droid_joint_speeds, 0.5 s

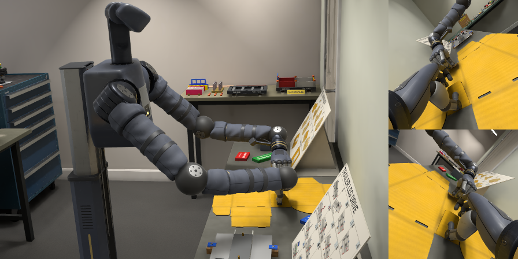R joints 47 24 -54 61 110 -62 -82, 574 -49 21, 1 40 -92, 3 92 40, 21, tips 17 21 107, 17 70 108, 6 44 74, -10 40 66, -21 39 60. L joints 41 14 -29 55 89 -79 -85, 577 57 20, -1 -40 -92, 3 92 -40, 21, tips 17 -21 107, 17 -69 108, 6 -44 74, -10 -40 66, -21 -39 60. Torso joints 713. Base. Camera 447 -1646 736, -9 96 -28, 100 8 -6

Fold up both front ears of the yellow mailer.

[0.13, 0.22, -0.05, 0.31, -0.14, -0.07, 0.35, 0.72, -0.002, -0.001, 0.000, -0.003, 0.012, 0.000, 0.000, 0.000, 0.000, 0.000, 0.000, 0.000, 0.000, 0.000, 0.000, 0.07, 0.18, -0.04, 0.31, -0.10, -0.12, 0.32, 0.72, -0.002, 0.009, -0.002, -0.002, -0.014, 0.001, 0.000, 0.000, 0.000, 0.000, 0.000, 0.000, 0.000, 0.000, 0.000, 0.000, 0.000, 0.000, 0.000]
